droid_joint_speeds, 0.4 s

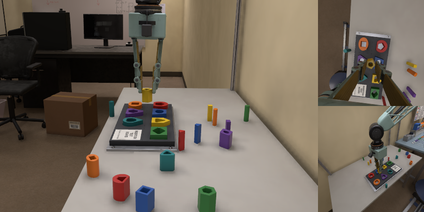R joints -25 37 89 0 56 -32, 780 341 126, -2 -1 -100, 83 -56 -1, 33. Torso joints 30. Base. Camera 246 -591 378, 51 81 -29, 85 -53 1

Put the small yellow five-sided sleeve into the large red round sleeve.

[-0.01, 0.26, -0.50, 0.01, 0.26, -0.04, 0.87, 0.000, 0.000, 0.000, 0.000]
